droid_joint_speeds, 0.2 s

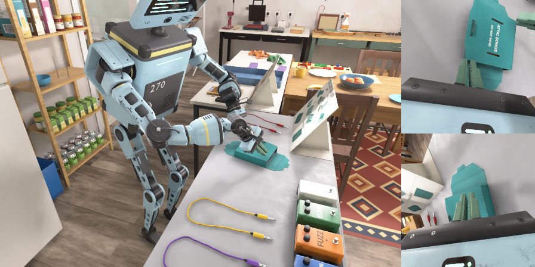R joints 73 8 -63 72 43 -54 -116, 618 65 67, 46 49 -74, -1 -83 -56, 5. L joints 47 47 -53 127 20 -74 -109, 460 184 59, 61 -15 -77, 3 -98 22, 6. Torso joints 460. Base. Camera 964 -875 716, -51 70 -50, 80 60 0

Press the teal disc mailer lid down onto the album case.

[0.00, 0.00, 0.00, -0.03, 0.01, 0.01, -0.02, 0.93, 0.10, 0.05, 0.19, -0.31, 0.80, 0.59, -0.20, 0.93, 0.000, 0.000, 0.000, 0.00]
